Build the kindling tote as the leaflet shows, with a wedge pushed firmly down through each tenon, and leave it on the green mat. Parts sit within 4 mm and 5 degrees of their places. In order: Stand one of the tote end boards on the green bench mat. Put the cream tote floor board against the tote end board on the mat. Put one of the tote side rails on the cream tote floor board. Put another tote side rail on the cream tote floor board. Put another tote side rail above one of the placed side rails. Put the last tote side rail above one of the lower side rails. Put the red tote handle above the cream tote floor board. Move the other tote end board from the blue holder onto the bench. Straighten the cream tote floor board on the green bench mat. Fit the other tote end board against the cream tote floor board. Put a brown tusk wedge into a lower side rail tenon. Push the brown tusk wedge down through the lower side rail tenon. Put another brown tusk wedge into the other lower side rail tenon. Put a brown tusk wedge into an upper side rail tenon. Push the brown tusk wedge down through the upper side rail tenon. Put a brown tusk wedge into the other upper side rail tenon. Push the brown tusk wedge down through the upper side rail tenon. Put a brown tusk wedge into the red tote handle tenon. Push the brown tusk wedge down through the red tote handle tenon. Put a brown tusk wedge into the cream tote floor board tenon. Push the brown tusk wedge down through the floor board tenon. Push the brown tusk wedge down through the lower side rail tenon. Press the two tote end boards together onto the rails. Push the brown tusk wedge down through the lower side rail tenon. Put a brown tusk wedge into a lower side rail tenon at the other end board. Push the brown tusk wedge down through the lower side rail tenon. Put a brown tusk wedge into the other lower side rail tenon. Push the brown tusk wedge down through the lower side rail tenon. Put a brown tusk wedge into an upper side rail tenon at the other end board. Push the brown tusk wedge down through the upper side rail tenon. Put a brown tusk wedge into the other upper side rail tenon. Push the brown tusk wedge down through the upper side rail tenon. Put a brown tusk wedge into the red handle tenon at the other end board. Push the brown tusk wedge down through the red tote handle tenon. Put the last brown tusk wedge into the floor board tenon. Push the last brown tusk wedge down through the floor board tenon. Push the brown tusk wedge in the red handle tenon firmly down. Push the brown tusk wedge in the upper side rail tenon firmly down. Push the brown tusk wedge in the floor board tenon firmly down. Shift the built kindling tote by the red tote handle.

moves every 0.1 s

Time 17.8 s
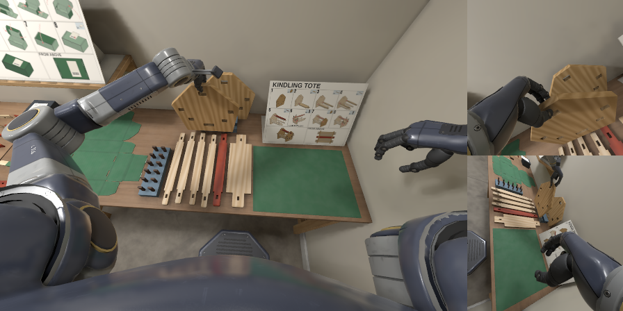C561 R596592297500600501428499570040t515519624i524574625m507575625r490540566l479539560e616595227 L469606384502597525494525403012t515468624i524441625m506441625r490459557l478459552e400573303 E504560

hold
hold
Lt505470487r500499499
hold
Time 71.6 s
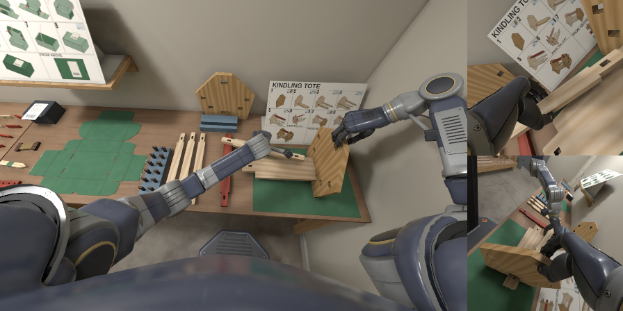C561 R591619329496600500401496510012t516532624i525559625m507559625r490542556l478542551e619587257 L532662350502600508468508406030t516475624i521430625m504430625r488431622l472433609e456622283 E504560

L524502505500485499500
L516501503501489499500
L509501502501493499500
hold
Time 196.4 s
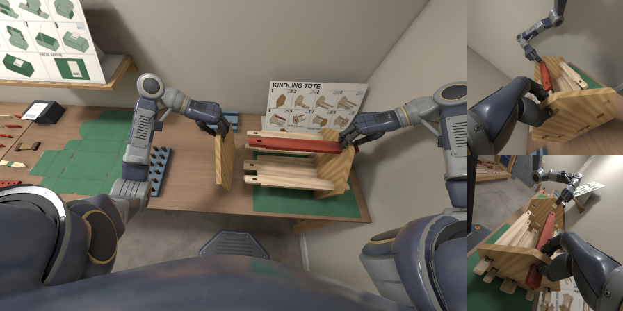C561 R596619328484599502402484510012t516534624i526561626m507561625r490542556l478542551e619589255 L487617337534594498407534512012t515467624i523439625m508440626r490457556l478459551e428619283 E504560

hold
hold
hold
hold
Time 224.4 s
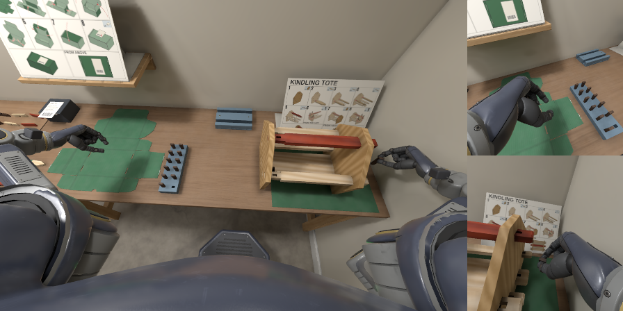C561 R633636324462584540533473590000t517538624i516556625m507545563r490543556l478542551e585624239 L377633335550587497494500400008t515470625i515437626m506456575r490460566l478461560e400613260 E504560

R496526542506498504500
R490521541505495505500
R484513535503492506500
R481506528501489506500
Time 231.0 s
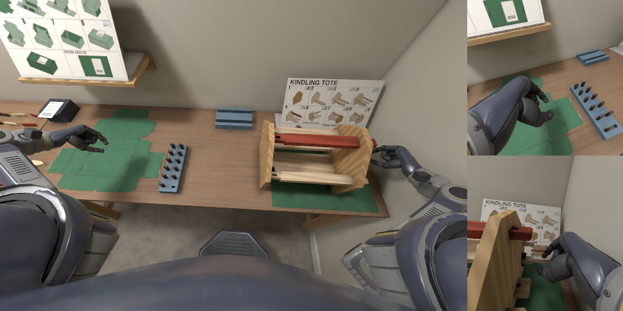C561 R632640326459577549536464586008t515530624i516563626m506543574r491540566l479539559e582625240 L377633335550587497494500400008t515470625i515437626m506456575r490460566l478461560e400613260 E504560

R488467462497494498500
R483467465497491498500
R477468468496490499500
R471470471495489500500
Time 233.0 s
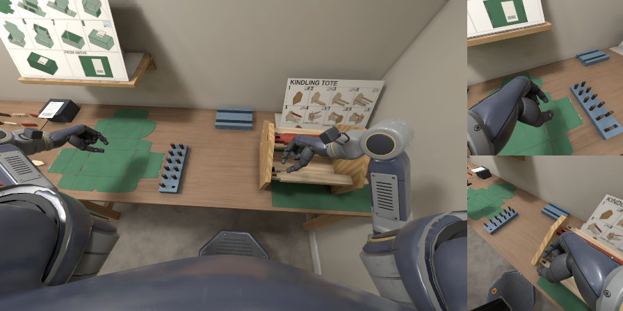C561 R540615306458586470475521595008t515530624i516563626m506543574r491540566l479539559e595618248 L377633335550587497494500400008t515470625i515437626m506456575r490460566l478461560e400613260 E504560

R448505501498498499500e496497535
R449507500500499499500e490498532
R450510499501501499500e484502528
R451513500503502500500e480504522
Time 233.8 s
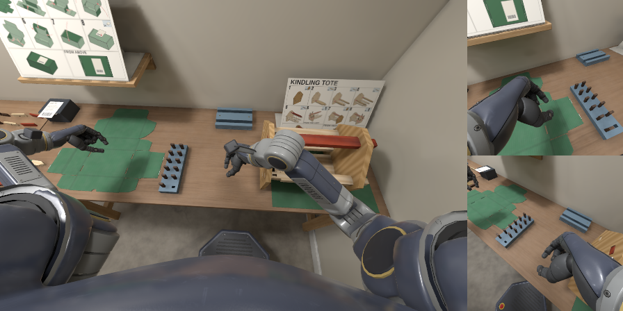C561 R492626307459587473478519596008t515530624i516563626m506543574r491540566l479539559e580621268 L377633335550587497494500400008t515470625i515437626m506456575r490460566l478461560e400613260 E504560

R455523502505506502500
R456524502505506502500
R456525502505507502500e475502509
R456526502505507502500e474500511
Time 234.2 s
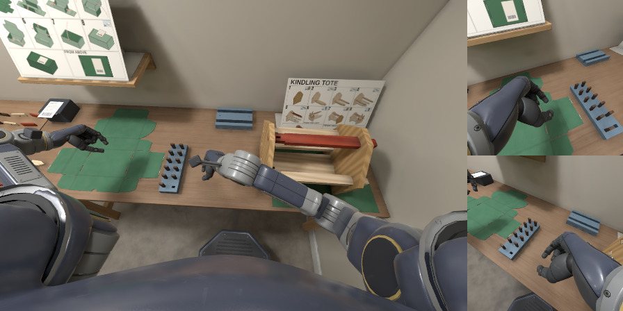C561 R474636308455587482485513598008t515530624i516563626m506543574r491540566l479539559e568623272 L377633335550587497494500400008t515470625i515437626m506456575r490460566l478461560e400613260 E504560

R456526503505507502500e472499512
R456526503504507502500e469497513
R456526502504506502500e467495514
R457526502505506502500e464493513
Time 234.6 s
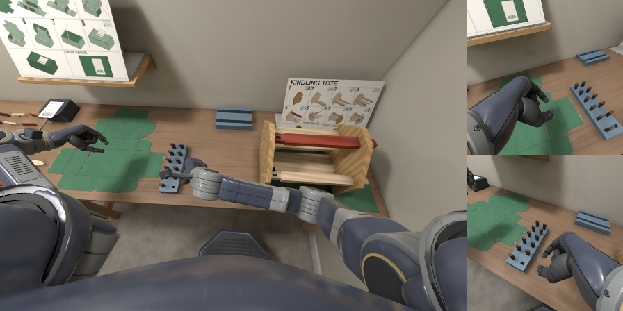C561 R451649310451587492495506600008t515530624i516563626m506543574r491540566l479539559e554621278 L377633335550587497494500400008t515470625i515437626m506456575r490460566l478461560e400613260 E504560

R458525502504507502500e461491511
R459524503504507502500e459489509
R467520502503505502500e465490505
R479513501502504501500
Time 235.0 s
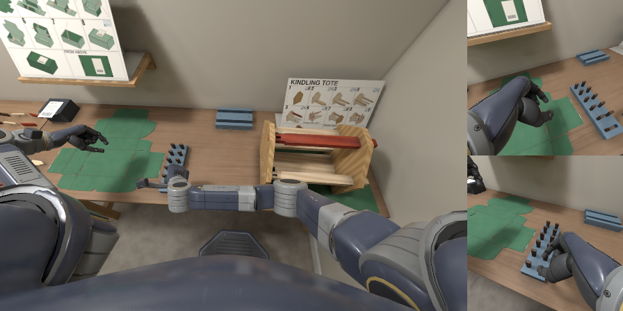C561 R433659311449586501504501600008t515530624i516563626m506543574r491540566l479539559e538617282 L378633335550587497494500400008t515470625i515437626m506456575r490460566l478461560e401613260 E504560

R490506502
R498502501
hold
hold
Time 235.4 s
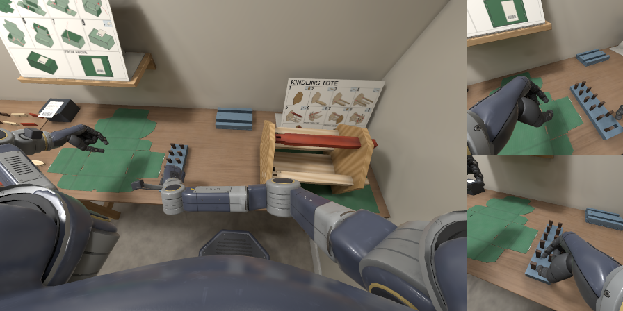C561 R430661311449586503506500600008t515530624i516563626m506543574r491540566l479539559e534616282 L378633335550587497494500400008t515470625i515437626m506456575r490460566l478461560e401613260 E504560

hold
R499502499
R497505499 L501499499
R494509500
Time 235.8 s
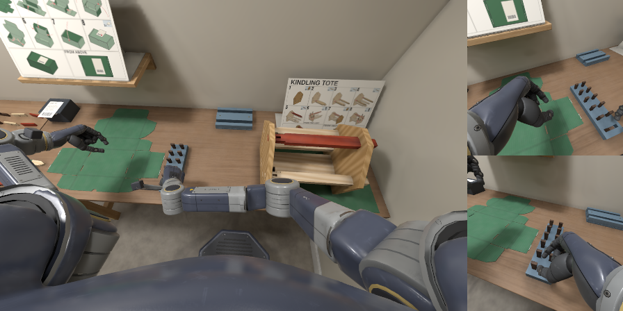C561 R430662311449586503506500600008t515530624i516563626m506543574r491540566l479539559e533616281 L378633335550587497494500400008t515470625i515437626m506456575r490460566l478461560e401613260 E504560

R492512500501500501500
R491514500501499501500
R492514500
R494510500
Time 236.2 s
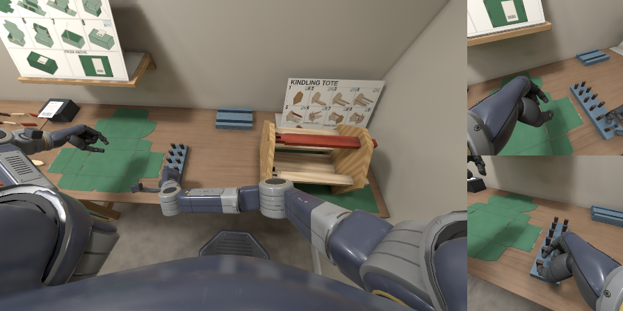C561 R426668312448586503505500600008t515530624i516563626m506543574r491540566l479539559e529615280 L378633335550587497494500400008t515470625i515437626m506456575r490460566l478461560e401613260 E504560

R497505499
R499502499
hold
hold
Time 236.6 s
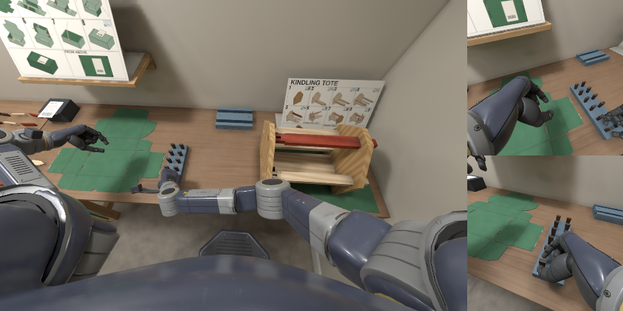C561 R424671312448586503505500600008t515530624i516563626m506543574r491540566l479539559e527614280 L378633335550587497494500400008t515470625i515437626m506456575r490460566l478461560e401613260 E504560

hold
Rt500504500i500495500
hold
Rt500504500i500494500
Rt500504500i501494500
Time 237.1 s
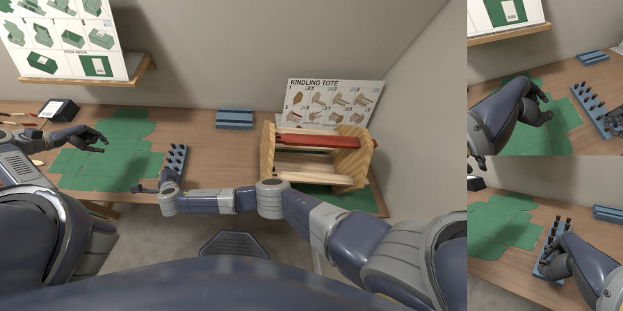C561 R424671312448586503505500600002t515534624i516559626m506543574r491540566l479539559e527614280 L378633335550587497494500400008t515470625i515437626m506456575r490460566l478461560e401613260 E504560

Rt500504500i501494500
Rt500504500i501494499
Rt500502499i500496498
Rt500507498i501492497m500500499r499501499l500500499
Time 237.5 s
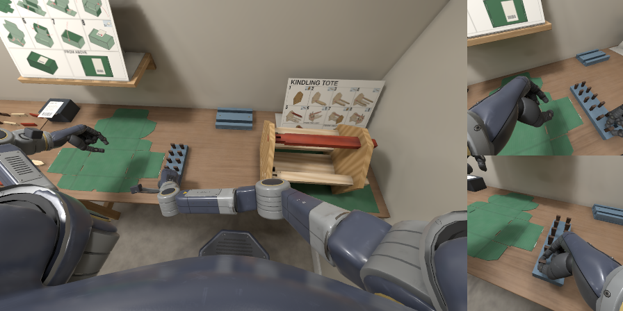C561 R424670312448586503505500600000t515535625i516555626m506543574r491540566l479539559e527614280 L378633335550587497494500400008t515470625i515437626m506456575r490460566l478461560e401613260 E504560

Rt501511496i502489496m501500497r500500497l501500497
Rt501512496i502489496r500500497
R501498499i502488496m500500497r500500497
R501496499m500500497r500500497l501500498
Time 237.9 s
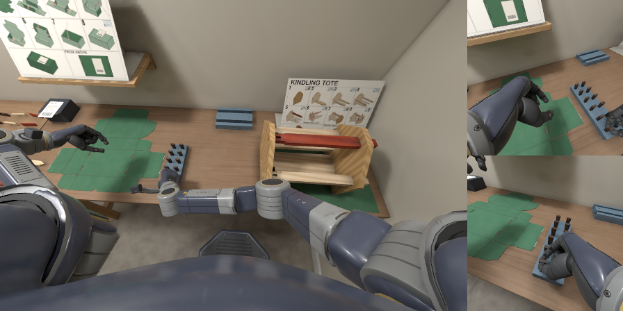C561 R424670312448586503505500600000t515536624i516554626m507543571r490540562l479539557e527614280 L378633335550587497494500400008t515470625i515437626m506456575r490460566l478461560e401613260 E504560

R501492499m500500497l500500498
R501487499m500500497r500500497l500500498
R501481499t502511496m500500497l500500498
R501475499m500500497r500501497l500501498e501495507
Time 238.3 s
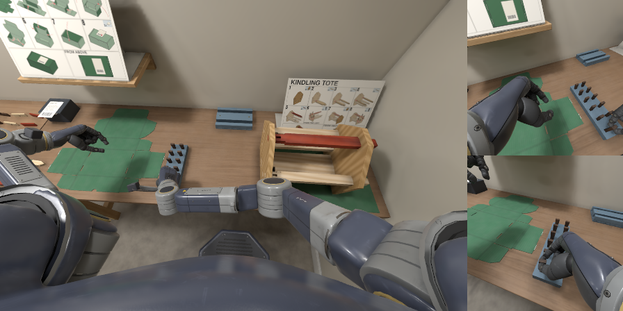C561 R424666312448586503505500600000t515536624i516554626m506543567r490540560l479539554e528614281 L378633335550587497494500400008t515470625i515437626m506456575r490460566l478461560e401613260 E504560

R501475499e500494508
R501482499m500501498l500501498
R501489498m500501498r499501499
hold
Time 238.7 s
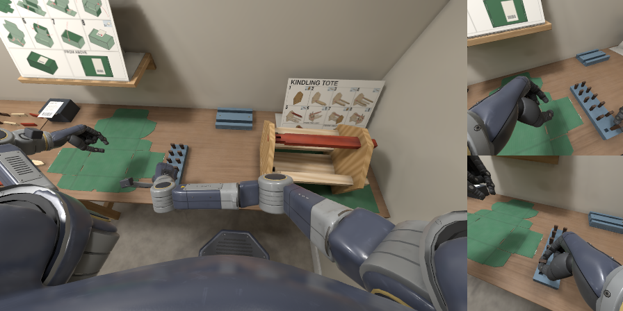C561 R424657312448586503505499600000t515536624i516554626m506544564r491541557l479541552e528612283 L378633335550587497494500400008t515470625i515437626m506456575r490460566l478461560e401613260 E504560

R501499499
Rm500501499r500501499l500501499
hold
R504497499
R511494499499500500500
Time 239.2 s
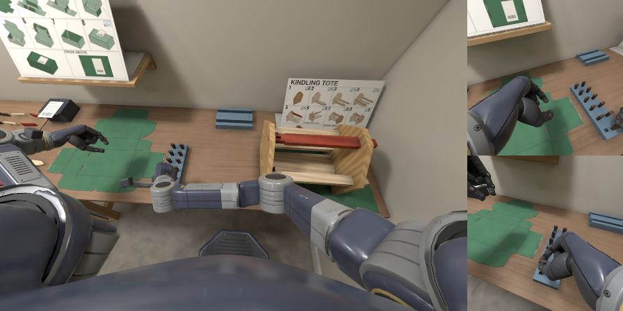C561 R425656312448586503505500600000t515536624i516554626m507545563r490542556l478542551e529613283 L378633335550587497494500400008t515470625i515437626m506456575r490460566l478461560e401613260 E504560

R522490499498500499500
R535484498497500498500
R544479498495500498500e534510499
R547477499495500498500e534509497
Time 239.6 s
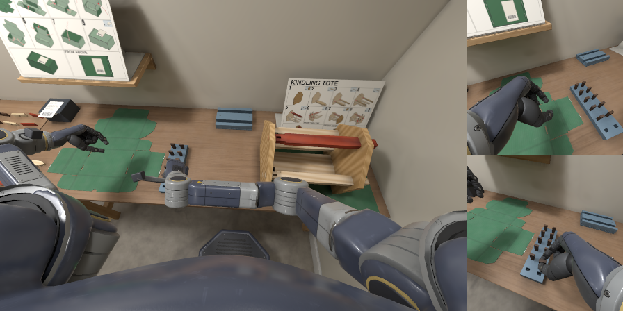C561 R439650311450587499506505600000t515536624i516554626m507545563r490542556l478542551e541617283 L378633335550587497494500400008t515470625i515437626m506456575r490460566l478461560e401613260 E504560

R547478499495500498500e532509494
R547478499495501497500e530508491
R547478500495500497500e527506490
R548478499495500497500e526505490
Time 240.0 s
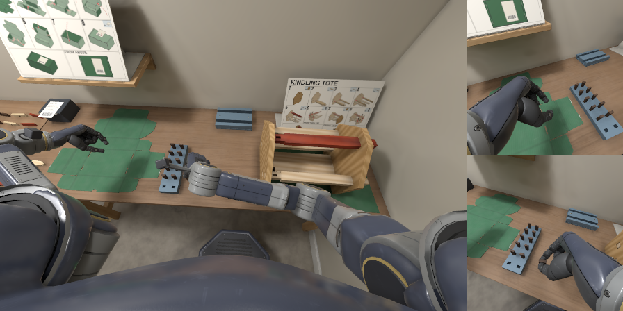C561 R459640311453588493506512599000t515536624i516554626m507545563r490542556l478542551e555621278 L377633335550587497494500400008t515470625i515437626m506456575r490460566l478461560e400613260 E504560

R549479499495500497500
R549479499494500497500
R548479499494501497500
R548479500495501496500e517499496
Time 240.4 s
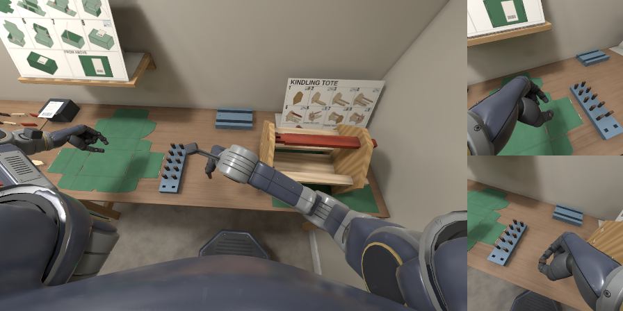C561 R481631311456589486508519598000t515536624i516554626m507545563r490542556l478542551e564623272 L377633335550587497494500400008t515470625i515437626m506456575r490460566l478461560e400613260 E504560

R549480500494500496500e518497499
R550480500494500497500t503512497i502489496r500501500e518496499
R550481500494501497500
R550482500495501497500
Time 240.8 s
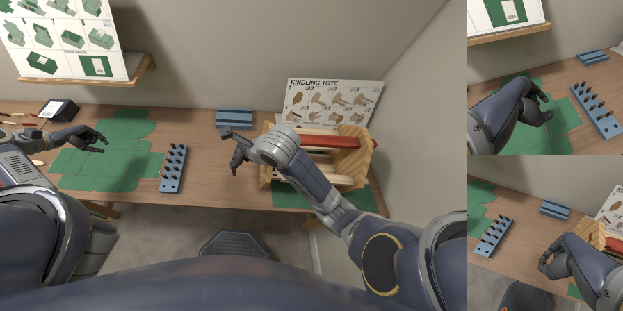C561 R502622311460589479510527596000t515536624i517554626m507545563r490543556l478542551e572622270 L377633335550587497494500400008t515470625i515437626m506456575r490460566l478461560e400613260 E504560

R551483500495501497500e519494500
R551485501494501498500e530487502
R552488501495501498500e541482498
R553490501496502499500e546480490
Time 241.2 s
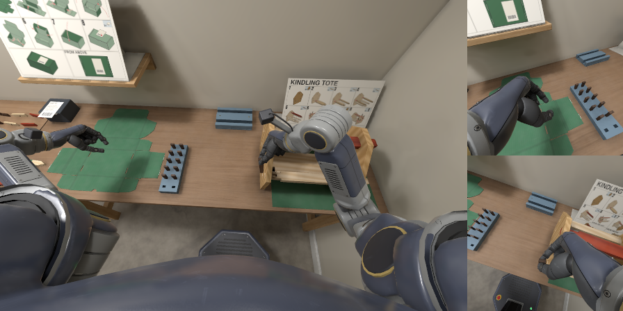C561 R525615311462588473513534593000t516536624i517554626m507545563r490543556l478542551e585618269 L377633335550587497494500400008t515470625i515437626m506456575r490460566l478461560e400613260 E504560

R553492500497503500500e546479481
R554493498498503500500e544478473
R553494497498503500500e541478467
R553495497499504501500e537474461
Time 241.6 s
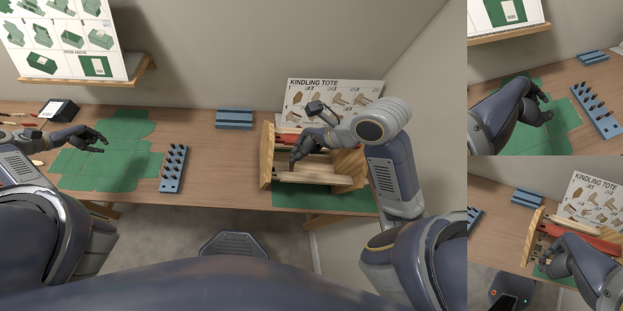C561 R548612311460587472517537591000t516536624i517554626m507545563r490543556l478542551e604608257 L377633335550587497494500400008t515470625i515437626m506456575r490460566l478461560e400613260 E504560

R553496497500505501500e533472457
R553497496500505500500e527473457
R553497496500505500500e515482463
R553498496501505500500e504493470
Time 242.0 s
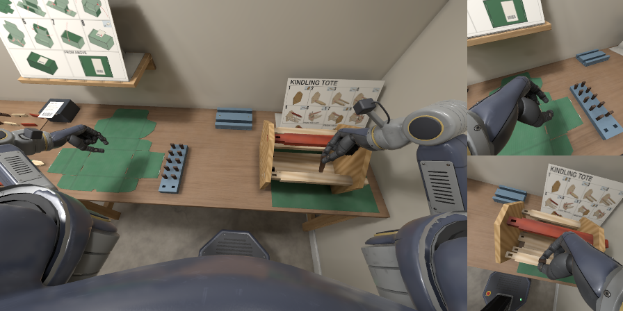C561 R571611310457587475523538590000t516536624i517554626m507545563r490543556l478542551e615598239 L377633335550587497494500400008t515470625i515437626m506456575r490460566l478461560e400613260 E504560

R552499496501505500500e500497476
R552499495501505499500e500496481
R552500495501505499500e501495484
R552501496501505499500e501495488
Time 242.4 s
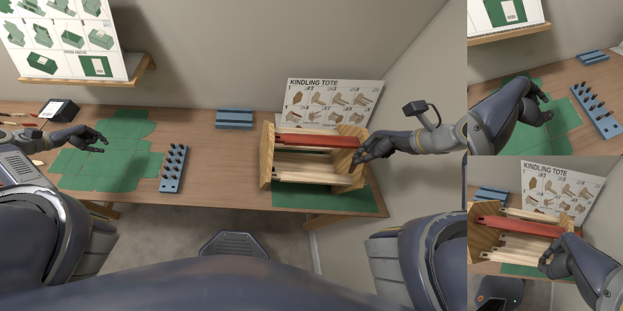C561 R594611309456587479530536588000t516536624i517554626m507545563r490543556l478542551e615596229 L377633335550587497494500400008t515470625i515437626m506456575r490460566l478461560e400613260 E504560

R552503497501505499500e500497493
R552506498501505499500e499500497
R549513500502504499500
R544520503503504499500
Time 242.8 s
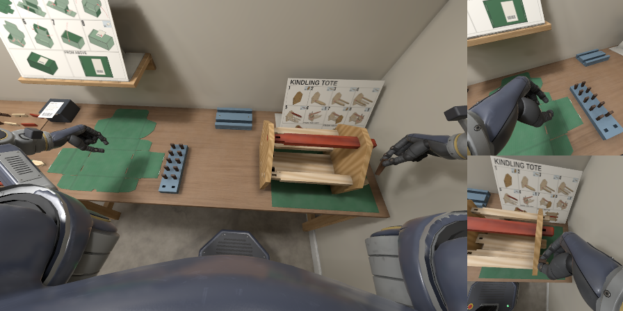C561 R617614309455588484537534587000t516536624i517554626m507545563r490543556l478542551e615596227 L377633335550587497494500400008t515470625i515437626m506456575r490460566l478461560e400613260 E504560

R536528507503503500500
R526538510502502501500
R514543511502500503500e493512507
R502543511503498504500e492513507
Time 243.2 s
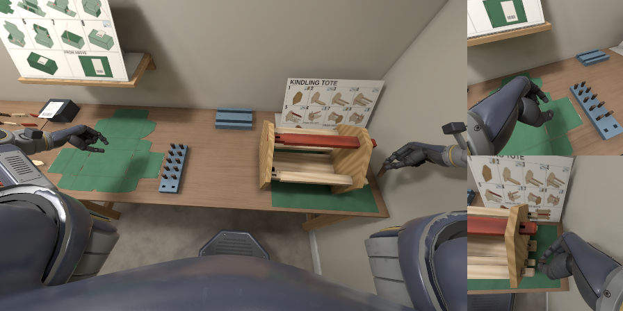C561 R629627312453587488539533586000t516536624i517554626m507545563r490543556l478542551e612600229 L377633335550587497494500400008t515470625i515437626m506456575r490460566l478461560e400613260 E504560

R493537510503496505500
R486529507504493506500
R482520504505492506500
R480513502506492505500
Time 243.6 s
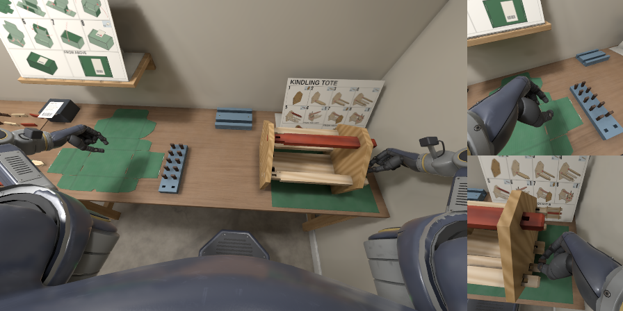C561 R625642316446583488528531591000t516536624i517554626m507545563r490543556l478542551e608606232 L377633335550587497494500400008t515470625i515437626m506456575r490460566l478461560e400613260 E504560

R482508500505493504500
R487503499504495503500
R492501499503497502500
hold
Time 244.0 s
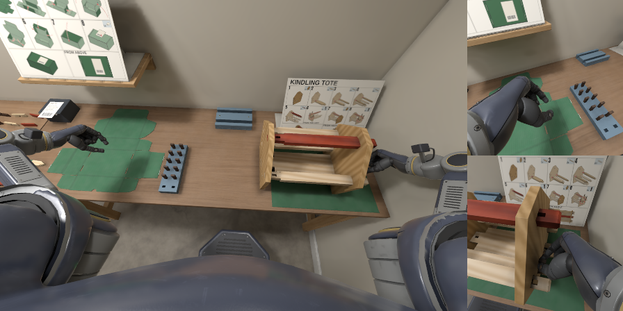C561 R618645317442581489517525595000t516536624i517554626m507545563r490543556l478542551e605609232 L377633335550587497494500400008t515470625i515437626m506456575r490460566l478461560e400613260 E504560

hold
hold
R497504499500498499500
R495508499500497498500
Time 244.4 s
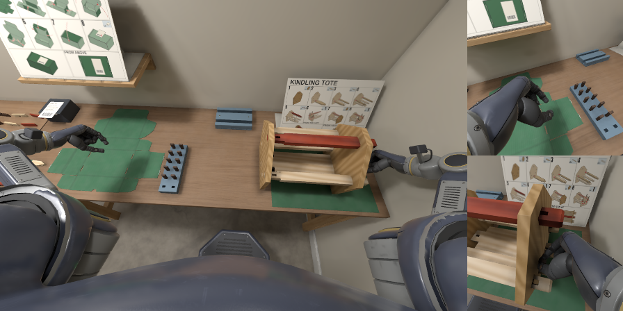C561 R617647317443581488516525596000t516536624i517554626m507545563r490543556l478542551e605610232 L377633335550587497494500400008t515470625i515437626m506456575r490460566l478461560e400613260 E504560

R496507499
R499505500
R500503501
R500501502
